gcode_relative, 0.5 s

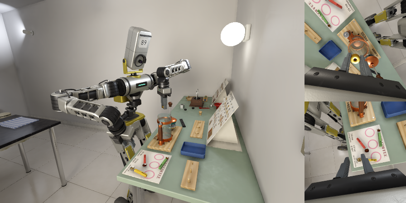R 336 -370 943, -13 49 -86, 97 26 0, 35. L 331 -53 1043, 0 1 -100, -80 59 1, 26. Base. Camera 818 -798 1314, -59 76 -26, 80 60 -5

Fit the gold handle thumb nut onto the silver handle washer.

T2 G91 G1 X4.6 Y-66.5 Z-40.6 A-0.3 B0.0 C5.8 S0.0
